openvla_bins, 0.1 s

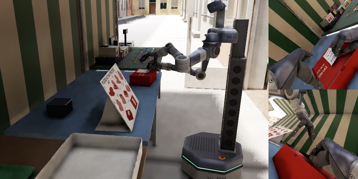R 135 -174 2094, -70 58 -42, -32 -78 -53, 0, tips 15 40 124, 20 51 125, 4 52 125, -12 51 122, -27 49 109. L 110 -199 1979, -40 82 41, 71 56 -42, 96, tips 15 12 123, 21 -104 125, 4 -106 125, -12 -107 122, -28 -103 103. Base. Camera 1398, -1 -95 -31

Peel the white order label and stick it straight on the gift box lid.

128 128 128 128 128 128 0 128 128 128 128 128 128 128 128 128 128 128 128 128 128 128 128 128 128 128 128 128 255 128 128 128 128 128 128 128 128 128 128 128 128 128 128 128 128 128 128
